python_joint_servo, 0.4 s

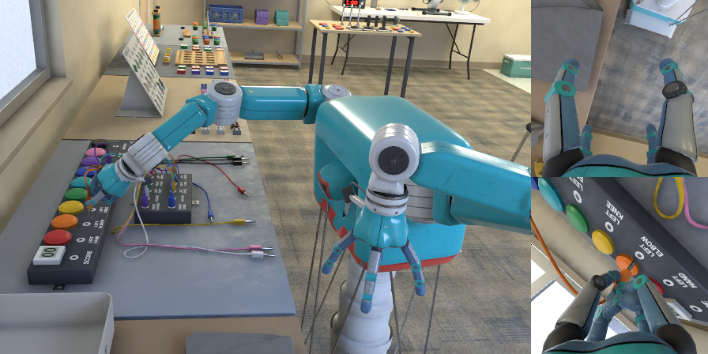R joints 97 22 -90 56 56 -74 -10, 705 -130 890, 64 -33 -69, 34 93 -14, 8, tips 0 -7 126, -12 0 96, 0 15 124, 18 0 75. L joints 94 129 -68 131 -59 100 -94, 234 458 1025, 0 0 -100, -50 -87 0, 126, tips 0 73 123, 73 0 123, 0 -73 123, -73 0 123. Torso joints 341. Base. Camera 577 1105 1506, -22 -89 -41, -98 21 6
right.servo_j([1.694, 0.386, -1.579, 0.981, 0.976, -1.289, -0.170])
right.gripper.move(0.008)
right.move_thumb(0.000, -0.007, 0.126)
right.move_index(-0.012, 0.000, 0.096)
right.move_middle(0.000, 0.015, 0.124)
right.move_ring(0.018, 0.000, 0.075)
left.servo_j([1.646, 2.254, -1.185, 2.290, -1.025, 1.741, -1.636])
left.gripper.move(0.126)
left.move_thumb(0.000, 0.073, 0.123)
left.move_index(0.073, 0.000, 0.123)
left.move_middle(0.000, -0.073, 0.123)
left.move_ring(-0.073, 0.000, 0.123)
torso.move(0.341)
base.move(0.000, 0.000, 0.000)

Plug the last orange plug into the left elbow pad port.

right.servo_j([1.678, 0.397, -1.576, 0.989, 0.962, -1.262, -0.147])
right.gripper.move(0.000)
right.move_thumb(0.000, 0.012, 0.113)
right.move_index(-0.018, 0.000, 0.084)
right.move_middle(0.000, -0.010, 0.109)
right.move_ring(0.017, 0.000, 0.080)
left.servo_j([1.646, 2.253, -1.184, 2.290, -1.025, 1.742, -1.634])
